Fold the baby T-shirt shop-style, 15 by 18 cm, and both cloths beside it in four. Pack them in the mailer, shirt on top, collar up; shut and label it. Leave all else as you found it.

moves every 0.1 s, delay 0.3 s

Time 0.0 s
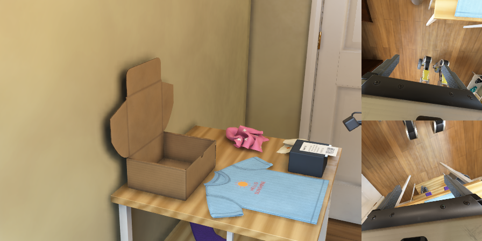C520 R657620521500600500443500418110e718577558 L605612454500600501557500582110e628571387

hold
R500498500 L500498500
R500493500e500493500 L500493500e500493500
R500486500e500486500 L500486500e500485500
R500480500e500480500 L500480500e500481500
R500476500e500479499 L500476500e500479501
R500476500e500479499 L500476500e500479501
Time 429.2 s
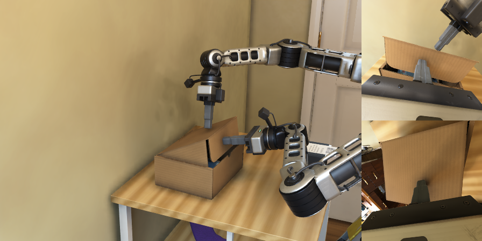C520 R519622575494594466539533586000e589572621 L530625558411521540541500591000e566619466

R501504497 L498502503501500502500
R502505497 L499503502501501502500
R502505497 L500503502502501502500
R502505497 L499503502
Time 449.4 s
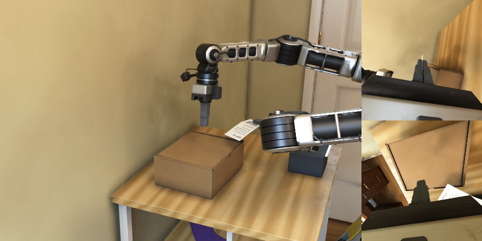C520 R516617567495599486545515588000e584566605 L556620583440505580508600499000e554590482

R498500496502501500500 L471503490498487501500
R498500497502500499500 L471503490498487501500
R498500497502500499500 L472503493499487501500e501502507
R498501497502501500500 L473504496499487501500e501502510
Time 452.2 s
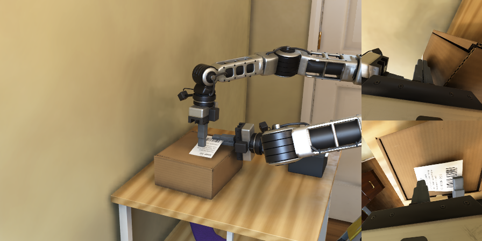C520 R514631559496600494547507588000e581573594 L524632578410506544510599508000e558601490

R500504499
R500503500
R500503500
R500503500
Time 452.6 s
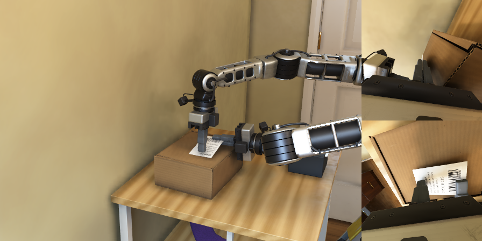C520 R514636559496600494547507588000e581575594 L524632578410506544510599508000e558601490

R500503500
R500504500
hold
R500502500
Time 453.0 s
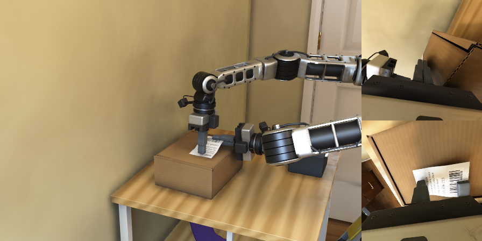C520 R514637559496600494547507588000e581576594 L524632578410506544510599508000e558601490

hold
hold
R500502500 L500497500500500500514
L500494500e498493500
L499495500
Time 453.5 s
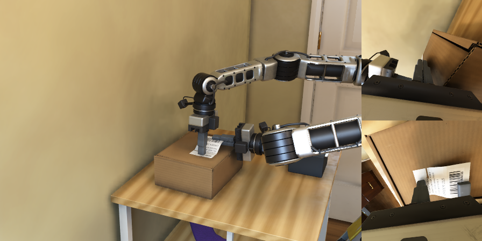C520 R514638559496600494547507588000e581576594 L524632578410506544510599508000e558601489

R500501500
L502500503
L506500506
L509500509
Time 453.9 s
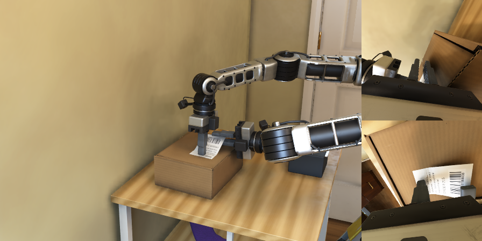C520 R514638559496600494547507588000e581577594 L523630578410506544510599508014e557599490

L510500510500500500503
L511500507
L511500502
L512500499499500500500
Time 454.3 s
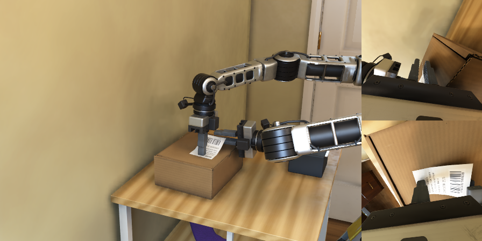C520 R514638559496600494547507588000e581577594 L526630581410506544510599508014e558600492

L513499496498500500500
L514499494498500500500
L515499494498500499504e499497499
L515499494497500499500
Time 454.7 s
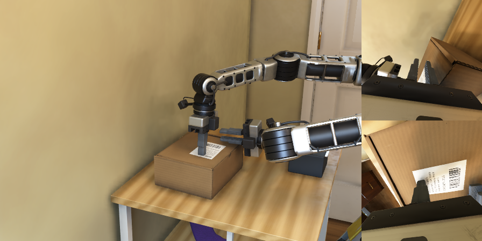C520 R514638559496600494547507588000e581577594 L531630582410506544510599508017e559602494

L515498493497500500500
L514498493498501500500
L514499494498502500504
L512498493498502500500
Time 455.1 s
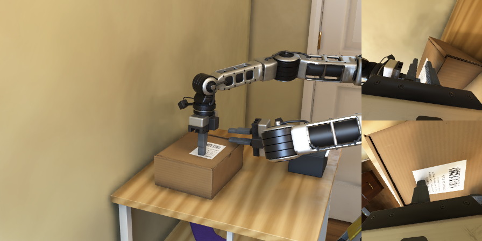C520 R514638559496600494547507588000e581577594 L537629580411508544511599504021e559601494

L512498491497503500500
L511498490497503500500
L511498490498503500504e497494494
L510498489498502500500
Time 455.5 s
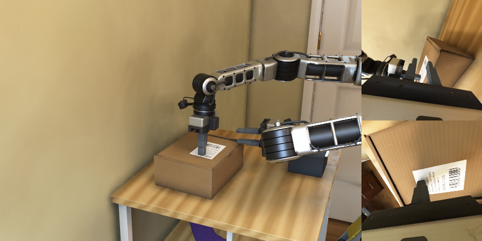C520 R514638559496600494547507588000e581577594 L544629577412510546511599500025e558601492

L509498489497502499500
L507498491498502499500
L505499493499502500500
L503499496499501500500
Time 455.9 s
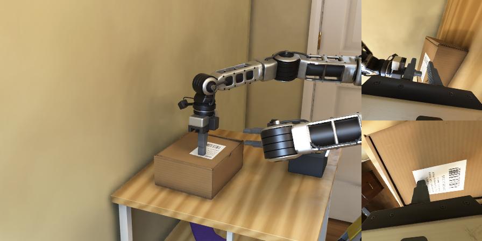C520 R514638559496600494547507588000e581577594 L549628572414512549511599496029e557599489

hold
hold
hold
R500501500
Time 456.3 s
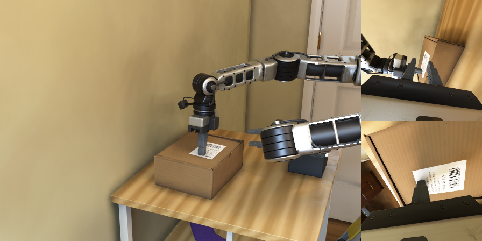C520 R514638559496600494547507588000e581577594 L551627569415514551512599493029e556598486

R500502500
R500503500
R500504500
R500505500
hold
R500506500
R500507500
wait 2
R500507500503500497500
R500505500506500496500
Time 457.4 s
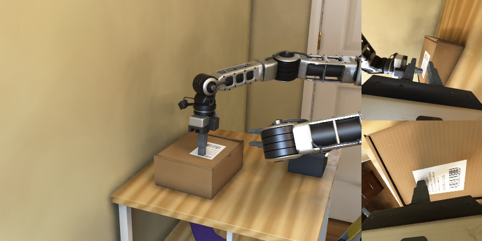C520 R514638559496600494547507588000e581577594 L551627569415514551512599493029e556598486

R500502500505500497500
R501498500
R502494503
R504492507 L500500500
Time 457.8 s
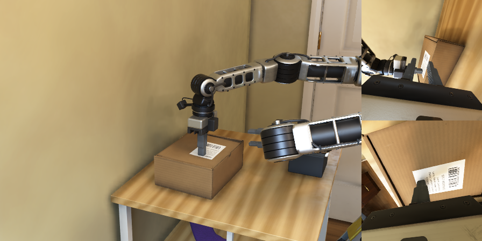C520 R514638559499600499548501588000e580577590 L551627569415514551512599493029e556598486

R506495512
R508499515
R506503512
R504507507
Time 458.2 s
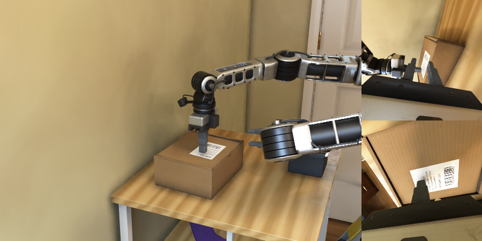C520 R515636562500600500547500588000e580576591 L551627569415514551512599493029e556598486

R502508502
R500507501
R500505500
R500506500
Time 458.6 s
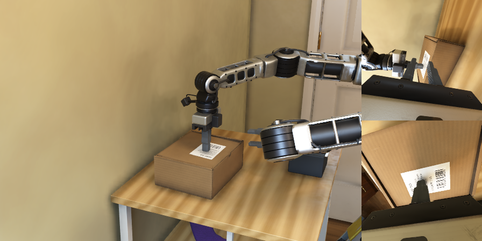C520 R518638566500600500547500588000e581575599 L551627569415514551512599493029e556598486

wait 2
R500502500
R500498501
R501494503
R503492506e502492507
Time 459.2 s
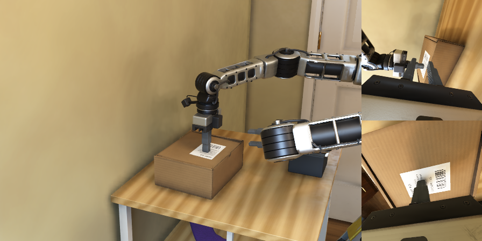C520 R518638566499600500548500588000e581575599 L551627569415514551512599493029e556598486

R506495511e503491513
R508500514
R506503511
R504506506
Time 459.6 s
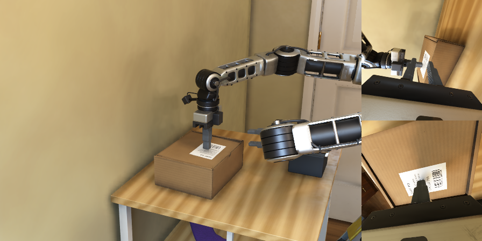C520 R519636568500600500547500588000e582573601 L551627569415514551512599493029e556598486

R502508503
R500508501
R500505500
R500506500
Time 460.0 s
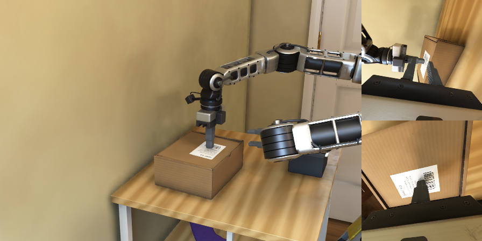C520 R521638572500600500548500588000e583572607 L551627569415514551512599493029e556598486

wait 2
R500502500
R500498500
R501494503
R504492507
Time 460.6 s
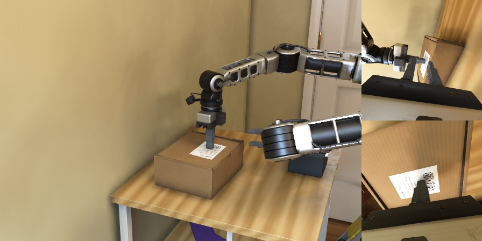C520 R521638572499600500548500588000e584573607 L551627569415514551512599493029e556598486

R507495511
R508500514
R506504512
R503506507
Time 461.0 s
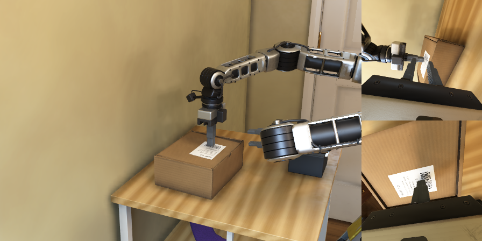C520 R522636574500600500547500588000e584572609 L551627569415514551512599493029e556598486

R501508503
R500508501
R500505500
R500506500
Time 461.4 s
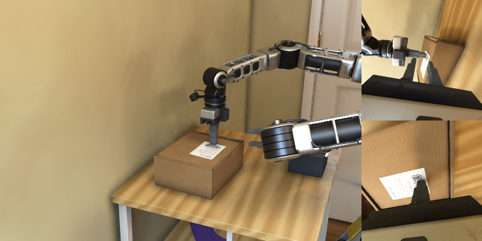C520 R524638578500600500548500588000e586571614 L551627569415514551512599493029e556597486

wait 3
R500504500
R500503500
R500502500
R500501501
R501501502
R502501503
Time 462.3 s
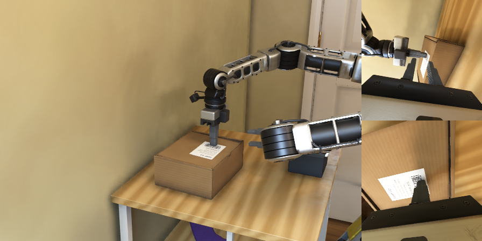C520 R524638578499600500548500588000e586572614 L551627569415514551512599493029e556598486

R502501504
R502501504
R501498503
R501495502
R501490501
